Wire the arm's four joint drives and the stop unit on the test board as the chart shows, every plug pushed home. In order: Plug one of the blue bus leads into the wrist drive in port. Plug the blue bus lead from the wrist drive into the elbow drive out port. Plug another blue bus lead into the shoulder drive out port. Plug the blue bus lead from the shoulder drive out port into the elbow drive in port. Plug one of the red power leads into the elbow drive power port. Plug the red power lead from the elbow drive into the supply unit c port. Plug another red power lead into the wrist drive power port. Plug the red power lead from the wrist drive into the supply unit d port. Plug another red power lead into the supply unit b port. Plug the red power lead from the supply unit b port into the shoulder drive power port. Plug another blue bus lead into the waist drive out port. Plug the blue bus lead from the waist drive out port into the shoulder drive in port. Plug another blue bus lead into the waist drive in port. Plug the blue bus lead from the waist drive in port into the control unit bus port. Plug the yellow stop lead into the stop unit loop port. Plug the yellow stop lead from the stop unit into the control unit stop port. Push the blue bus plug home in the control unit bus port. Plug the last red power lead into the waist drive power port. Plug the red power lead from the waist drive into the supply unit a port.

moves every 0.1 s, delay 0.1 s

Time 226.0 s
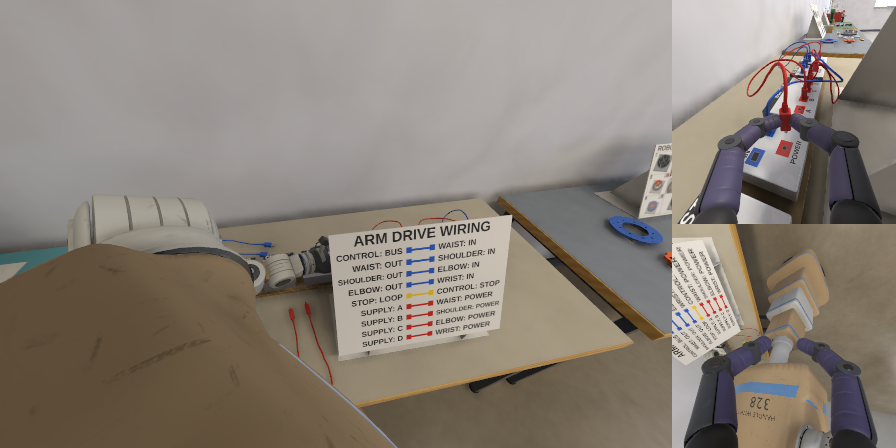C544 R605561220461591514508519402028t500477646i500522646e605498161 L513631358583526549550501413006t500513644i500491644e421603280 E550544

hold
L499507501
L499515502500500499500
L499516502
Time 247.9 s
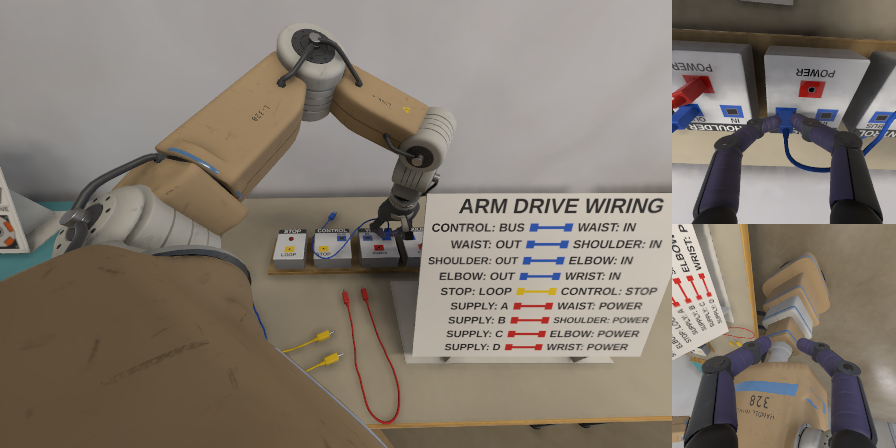C544 R603560218461591514508519402028t500477646i500522646e604499159 L535609355499597525401502489009t500515643i500490642e488516343 E550544

L498499499t500492497i500511496
L498500500t500501500i500499500
L498501500t500502500
hold
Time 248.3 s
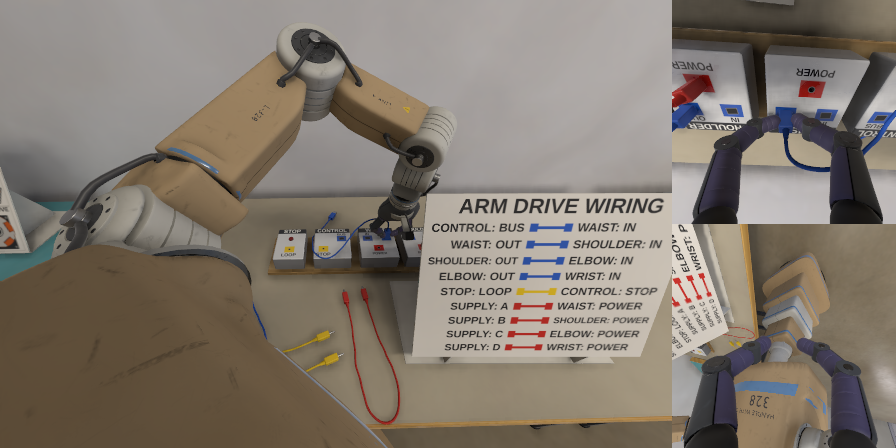C544 R603560218461591515508519402028t500477646i500522646e604499159 L535609355499597525401502488011t500516644i500488643e488516343 E550544

L499497499
L499491498
L499481495
L499473492t500499499
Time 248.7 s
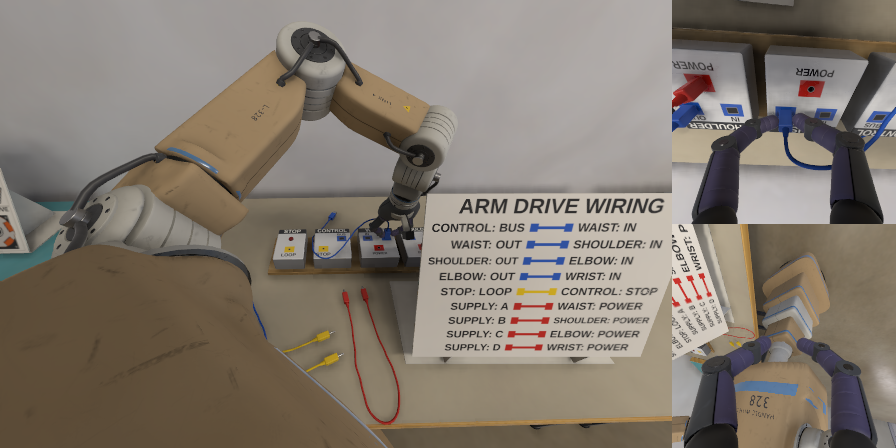C544 R603560218461591514508519402028t500477646i500522646e604499159 L535608354499597525401502488015t500518644i500487643e488515342 E550544

L499469491i500499500
L499470492t500502501i500495502e498480491
L499480496t500503502i500493503e500484492
Lt500504502i500493503
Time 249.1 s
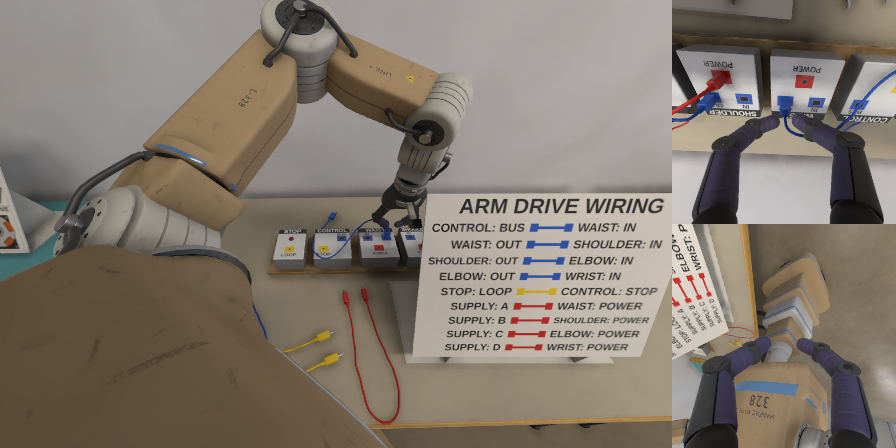C544 R603560218461591514508519402028t500477646i500522646e604499159 L535596351499597525401502489014t500517643i500487643e486507340 E550544

Li500495502
Lt500502501
L498497500t500503501i500496501
L497488502498501498500
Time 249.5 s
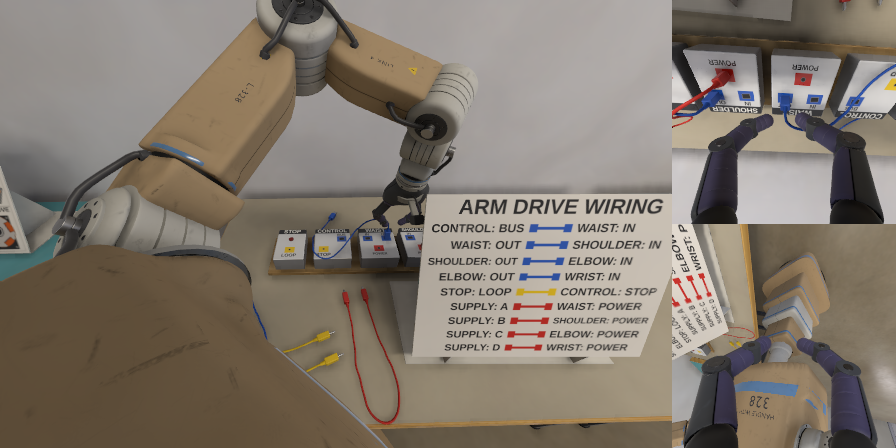C544 R603561218461591514508519402028t500477646i500522646e604499159 L535595351499597525401502488025t500521645i500480646e487506339 E550544

L495479506495501496500
L493478513487503490500
L492482520479505483500
L489489526473506478500
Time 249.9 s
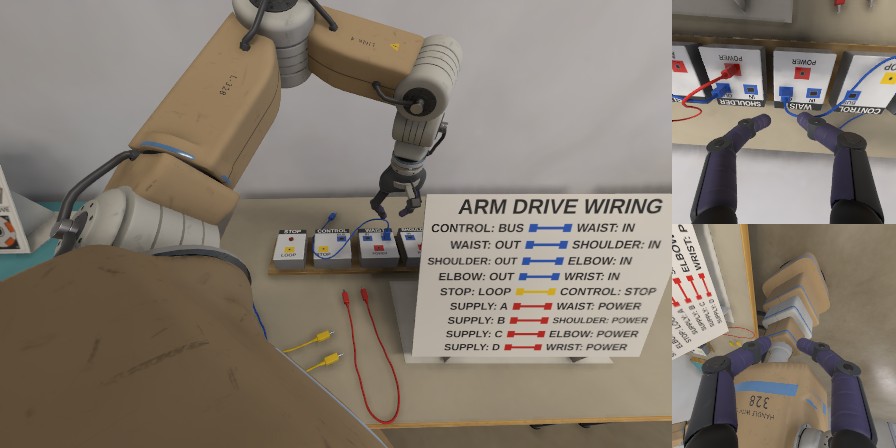C544 R603561218461591515508519402028t500477646i500522646e604499159 L534588354507599516401508490030t500523646i500477646e477504343 E550544

L486495529472505475500
L480503533474499472500
L472510537477493471500
L464523533491492473500
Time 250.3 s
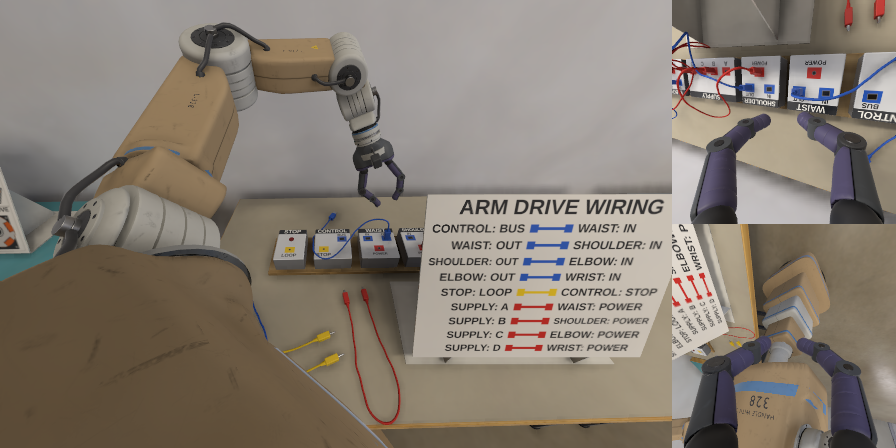C544 R603561218461591515508519402028t500477646i500522646e604499159 L531585363537591480407535489030t500523646i500477646e452518352 E550544

L461533526507493478500
L461530520523498488500
L462523518533504500500
L466516517534508511500
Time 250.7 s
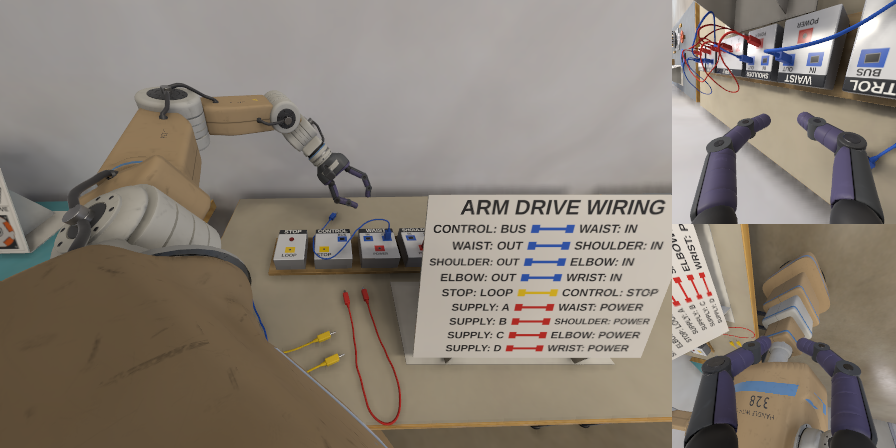C544 R604560218462591514508519402028t500477646i500522646e605499158 L515597378568572484427566483030t500524646i500477646e427534349 E550544

L470512517531511520500
L476510515526513527500
L482511512521514530500
L487511508516514529500
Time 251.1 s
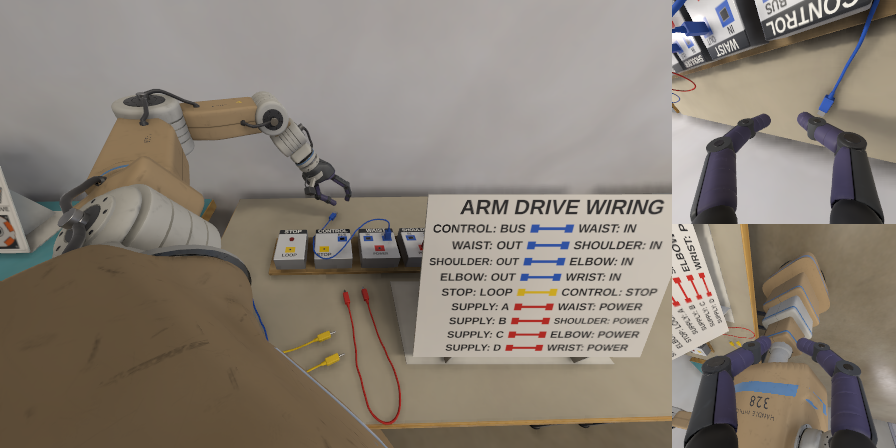C544 R604561218461591514508519402028t500477646i500522646e605499159 L502604386552585509416550519030t500524646i500477646e423535348 E550544

L491512506512512526500
L495515504508509520500
L498517503505507513500
L499511501
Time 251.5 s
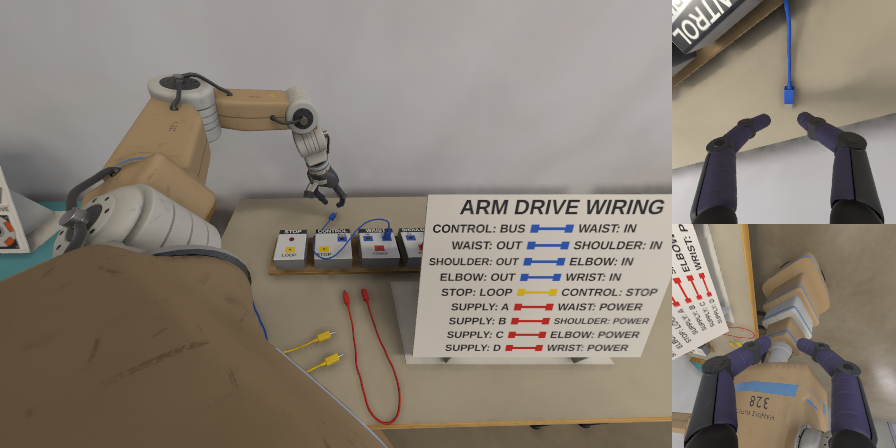C544 R604561218461591514508519402028t500477646i500522646e604499159 L496610390520596521410509543030t500524646i500477646e436530352 E550544

L499502499501501502500
hold
hold
hold
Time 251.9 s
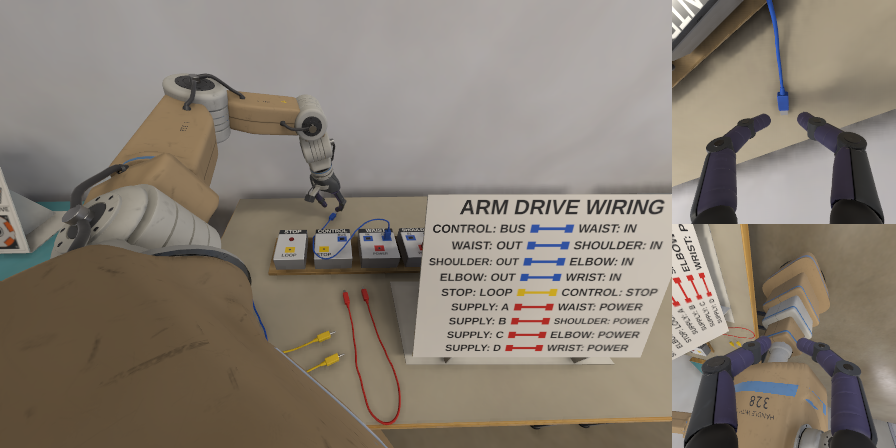C544 R603561218462591514508519402028t500477646i500522646e604499159 L495614391513596523412500547030t500524646i500477646e440530353 E550544

hold
L501498499
L501498498
hold
hold
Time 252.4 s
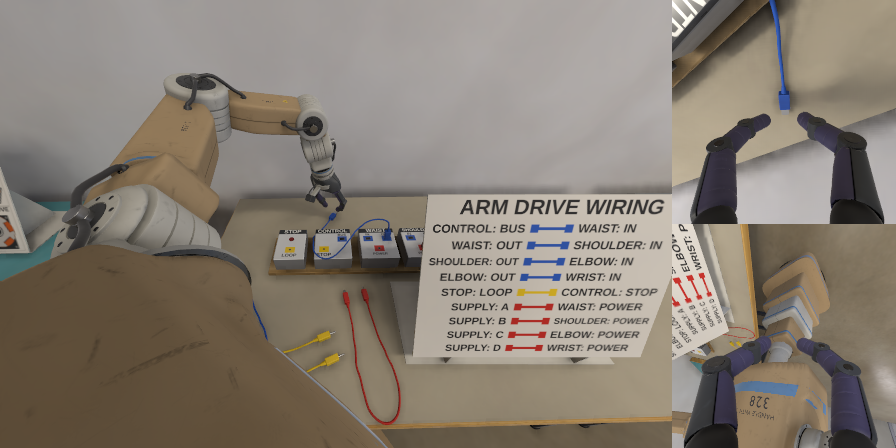C544 R604561218461591514508519402028t500477646i500522646e604499159 L495614391513596523412500547030t500524646i500477646e440530353 E550544

hold
L499506499502499499500i500501500
L499514500504499498500
L499517500505499498500
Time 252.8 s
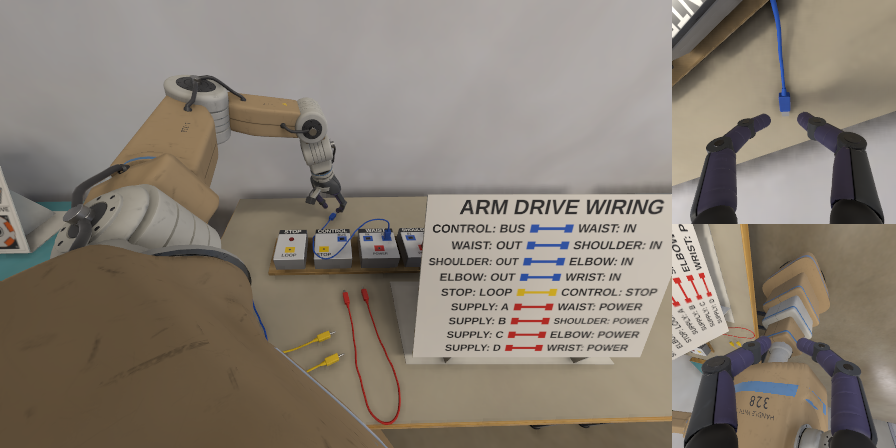C544 R604561218461591514508519402028t500477646i500522646e604499159 L495616391513596525411500546030t500524646i500477646e440530353 E550544

L500516500505499498500
L500514499504499498500
L499510499503499498500t500499500
L499506499t500492498i500510497
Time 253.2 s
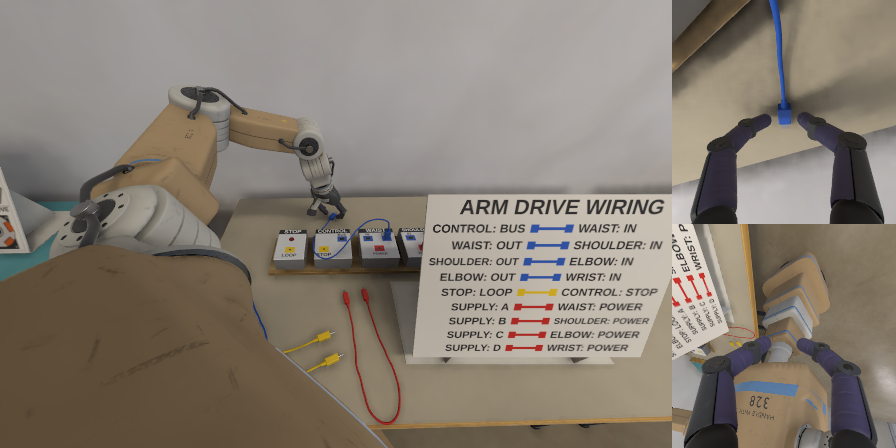C544 R604561218461591514508519402028t500477646i500522646e604499159 L496623391515594531411500545029t500524646i500478646e438534353 E550544

L500504499t500495500i500504500
Lt500495500i500504501
L500500499t500497501i500502502
Lt500496501i500503501
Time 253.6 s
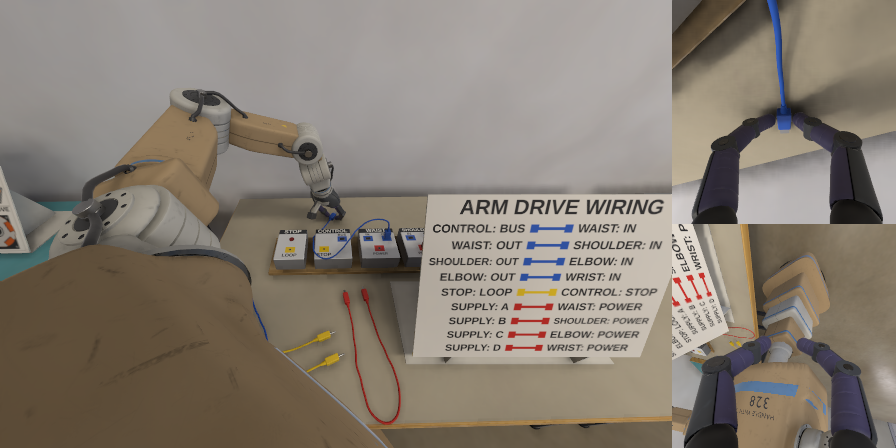C544 R604561218461591514508519402028t500477646i500522646e604499159 L496625391516593532411500545019t500518646i500483646e438535353 E550544

Lt500495500i500505500
Lt500494500i500506500
Lt500493499i500506499
Lt500492497i500510496
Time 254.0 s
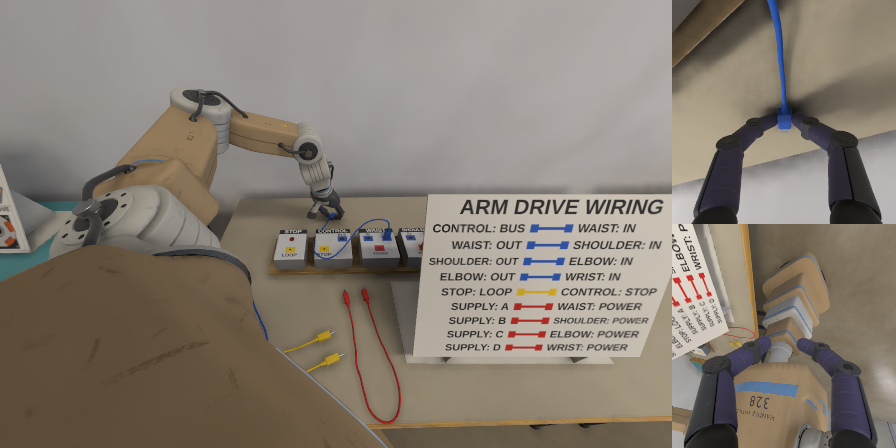C544 R604561218461591514508519402028t500477646i500522646e605499159 L496625392516593533411499545014t500516647i500486647e438535353 E550544

Lt500479489i500528484
Lt500468480i500542469
Lt500465478i500545466
Lt500467479
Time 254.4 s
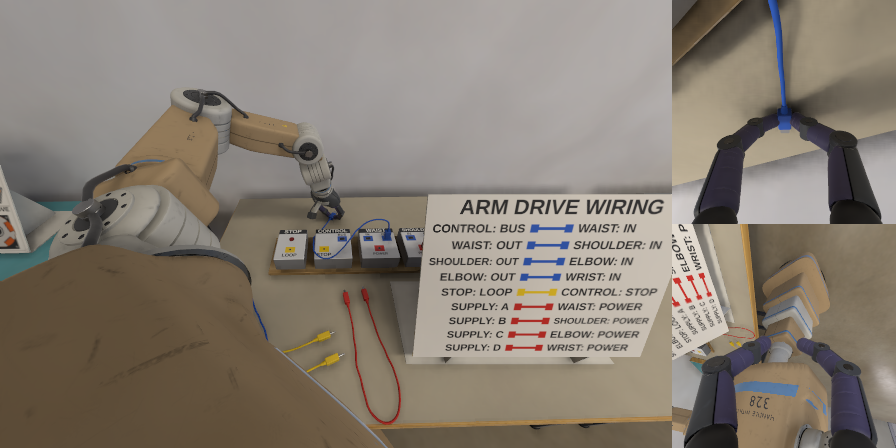C544 R604561218461591514508519402028t500477646i500522646e605499159 L496625392516593533411499545009t500514645i500488646e438535353 E550544

hold
hold
L499489498
L500476497500502500500
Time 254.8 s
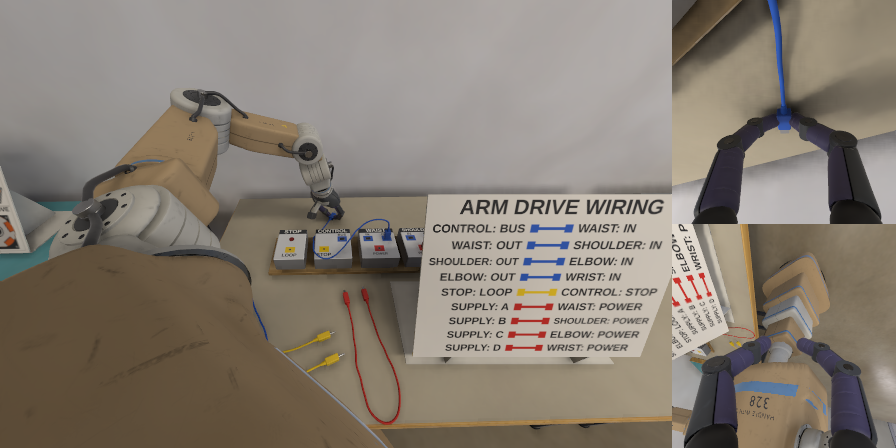C544 R604561218461591514508519402028t500477646i500522646e604499159 L496625391516593532411500545009t500513645i500488646e438535353 E550544

L506465498503509499500t500470482i500543469
L514462501505517499500i500543468
L524472504504525502500t500468480i500545466
L533483506503530506500t500470482i500543469e529486505
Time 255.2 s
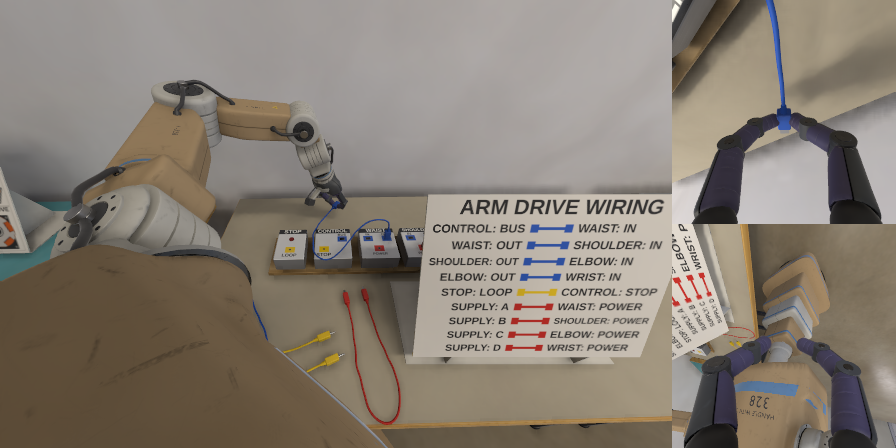C544 R604561218461591514508519402028t500477646i500522646e605499159 L500611392523592533420498560009t500513645i500488646e435532352 E550544

L539490506501533509500t500469481i500543468e545484506
L542492504500534510500t500470482i500543469
L541495502498533506500t500473485i500539474
L540499500497532502500t500478489i500532481
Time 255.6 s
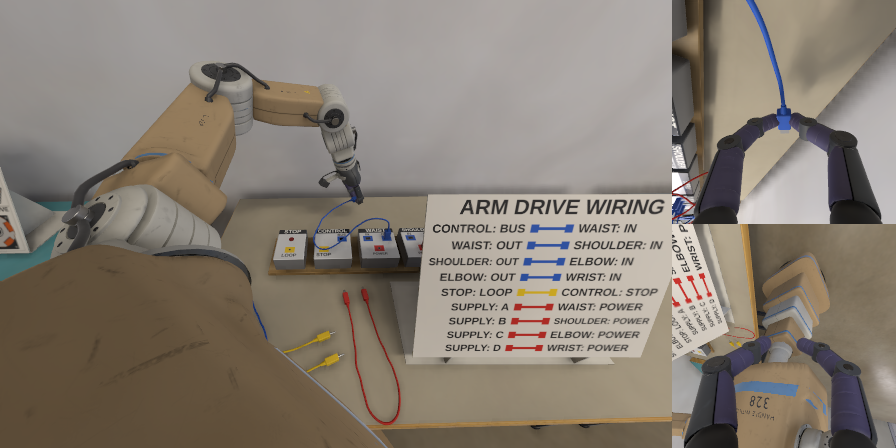C544 R604561218461591514508519402028t500477646i500522646e604499159 L517608394525595521459490591009t500513645i500488646e451526354 E550544

L534506496496529498500t500483493i500526487
L529511491495527496500t500485494i500523489
L521512489495522496500t500481491i500528485
L514511490496516497500t500482492i500526487
